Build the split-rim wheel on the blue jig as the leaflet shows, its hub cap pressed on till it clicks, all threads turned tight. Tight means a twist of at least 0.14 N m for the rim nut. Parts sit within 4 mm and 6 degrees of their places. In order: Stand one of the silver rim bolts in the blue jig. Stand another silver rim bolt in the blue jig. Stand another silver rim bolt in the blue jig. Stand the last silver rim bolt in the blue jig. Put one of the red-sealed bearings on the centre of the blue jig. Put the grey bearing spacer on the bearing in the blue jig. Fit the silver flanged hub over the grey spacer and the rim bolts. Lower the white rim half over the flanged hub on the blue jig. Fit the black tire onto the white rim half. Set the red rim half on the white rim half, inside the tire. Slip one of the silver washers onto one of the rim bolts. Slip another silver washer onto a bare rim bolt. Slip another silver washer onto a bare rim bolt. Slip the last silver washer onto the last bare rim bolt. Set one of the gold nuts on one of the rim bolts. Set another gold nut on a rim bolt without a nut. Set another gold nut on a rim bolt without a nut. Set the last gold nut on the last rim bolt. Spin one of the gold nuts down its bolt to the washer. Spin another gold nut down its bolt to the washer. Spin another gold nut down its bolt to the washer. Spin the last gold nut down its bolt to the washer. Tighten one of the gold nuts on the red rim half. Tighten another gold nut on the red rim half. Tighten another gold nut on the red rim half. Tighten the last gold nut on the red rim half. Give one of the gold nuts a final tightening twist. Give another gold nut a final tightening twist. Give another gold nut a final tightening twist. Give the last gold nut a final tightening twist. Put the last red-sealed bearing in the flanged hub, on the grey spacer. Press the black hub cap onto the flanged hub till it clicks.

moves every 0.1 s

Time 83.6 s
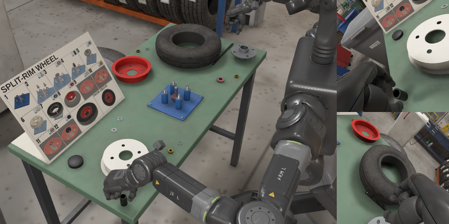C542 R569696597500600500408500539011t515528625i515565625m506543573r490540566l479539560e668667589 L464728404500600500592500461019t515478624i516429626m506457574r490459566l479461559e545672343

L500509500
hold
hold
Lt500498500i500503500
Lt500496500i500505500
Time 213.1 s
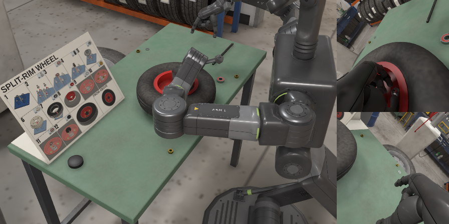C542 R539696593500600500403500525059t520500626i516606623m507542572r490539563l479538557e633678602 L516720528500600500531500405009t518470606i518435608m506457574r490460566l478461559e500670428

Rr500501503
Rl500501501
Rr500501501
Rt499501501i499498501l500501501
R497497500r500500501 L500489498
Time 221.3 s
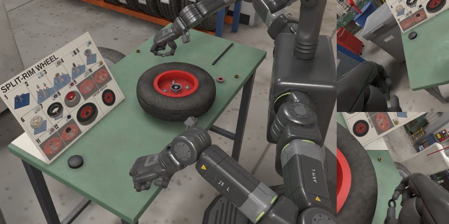C542 R494708565498598520400498501007t518531606i518561608m506545565r490542558l479542552e583648601 L487695390500600500597500476009t518470606i518435608m506457574r490460566l478461559e569666336

R517480451501488499500e492482492
R517483451502488499500
R517490452502488499500
R513511463502491499500
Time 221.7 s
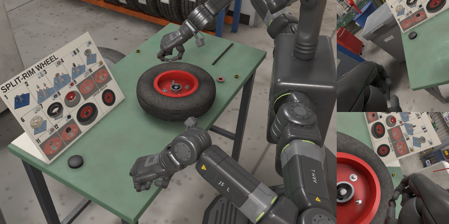C542 R500701546496597522401499485007t518531606i518561608m506545565r490542558l479542552e578641597 L487695389500600500597500476009t518470606i518435608m506457574r490460566l478461559e569666336

R508532475501495499500
R504542488
R502538497
R501524501
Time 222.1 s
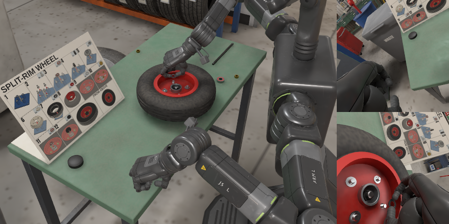C542 R503715537495597523402500479007t518531606i518561608m506545565r490542558l479542552e571647596 L487695389500600500597500476009t518470606i518435608m506457574r490460566l478461559e569666336

R501509501
hold
hold
hold
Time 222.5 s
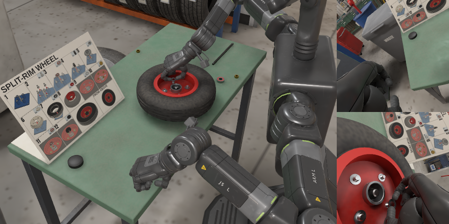C542 R503718537495597523402500479007t518531606i518561608m506545565r490542558l479542552e570648596 L487695389500600500597500476009t518470606i518435608m506457574r490460566l478461559e569666336

R500499501
hold
R499499502
Re500497499
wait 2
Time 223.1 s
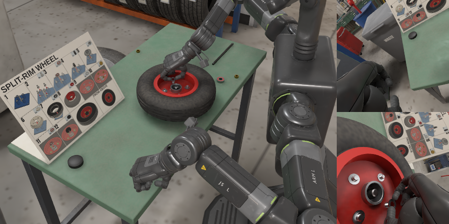C542 R503718537495597523402500479007t518531606i518561608m506545565r490542558l479542552e571647596 L487695389500600500597500476009t518470606i518435608m506457574r490460566l478461559e569667336

hold
hold
R501501502
R502503502500499500500
R502504502
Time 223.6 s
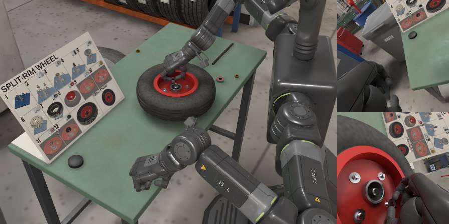C542 R503719538495597523402500478007t518531606i518561608m506545565r490542558l479542552e571648596 L487695389500600500597500476009t518470606i518435608m506457574r490460566l478461559e569667336

R501504501
R500504501
R500504501
Rt500502499i501495497r500501499
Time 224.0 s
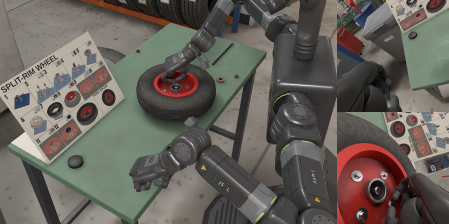C542 R503720538495597523402500478007t518531606i518561608m506545565r490542558l479542552e571649596 L487695389500600500597500476009t518470606i518435608m506457574r490460566l478461559e569667336

Rm500500499
hold
Rt500503498
Rl500500499
Rm500500499r500500499
Ri501495497
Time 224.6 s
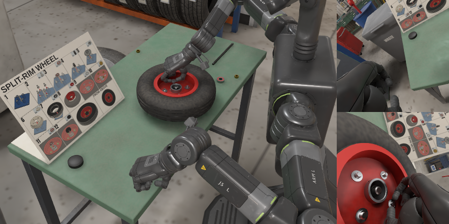C542 R503720538495597523402500478007t518531607i518561608m506545564r490543557l478542551e571649596 L487695389500600500597500476009t518470606i518435608m506457574r490460566l478461559e569667336

R501500500
hold
Rt500504498i501494497
Rr500501499
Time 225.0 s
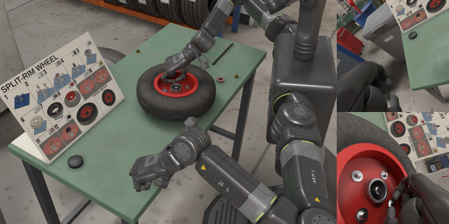C542 R503721538495597523402500478007t518531607i519561607m506545563r490543556l478542551e571649596 L487695389500600500597500476009t518470606i518435608m506457574r490460566l478461559e569667336

Rt500505498
hold
Rt500503498i500496498
R501499501t500501499i500499499
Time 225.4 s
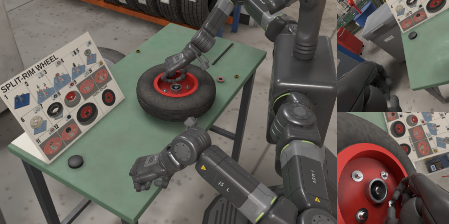C542 R503721538495597523402500478007t517531607i518561607m506545563r490543556l478542551e570649596 L487695389500600500597500476009t518470606i518435608m506457574r490460566l478461559e569667336

Rt500499500i500501500
Rt500498500i500501500
Ri500502500
Rm500500501r500499501l500500501
